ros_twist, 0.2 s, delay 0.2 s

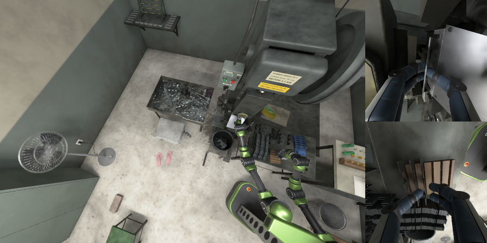R 573 256 791, -7 8 -99, -89 -45 3, 12, tips 0 -15 145, 12 14 147, -12 14 146. L 703 796 808, 90 29 -32, -30 -11 -95, 0, tips 0 7 144, 12 -6 146, -12 -6 146. Base. Camera -38 898 2167, 21 27 -94, 61 -79 -9

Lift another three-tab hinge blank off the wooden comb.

right_twist: {linear: {x: -0.002, y: 0.005, z: -0.030}, angular: {x: 0.00, y: 0.00, z: 0.00}}
right_gripper: {position: 0.011}
right_thumb: {thumb_x: 0.000, thumb_y: 0.000, thumb_z: 0.000}
right_index: {index_x: 0.000, index_y: 0.000, index_z: 0.000}
right_middle: {middle_x: 0.000, middle_y: 0.000, middle_z: 0.000}
left_twist: {linear: {x: 0.006, y: 0.006, z: 0.001}, angular: {x: 0.00, y: 0.00, z: 0.00}}
left_gripper: {position: 0.000}
left_thumb: {thumb_x: 0.000, thumb_y: 0.000, thumb_z: 0.000}
left_index: {index_x: 0.000, index_y: 0.000, index_z: 0.000}
left_middle: {middle_x: 0.000, middle_y: 0.000, middle_z: 0.000}
cmd_vel: {linear: {x: 0.000, y: 0.000}, angular: {z: 0.00}}
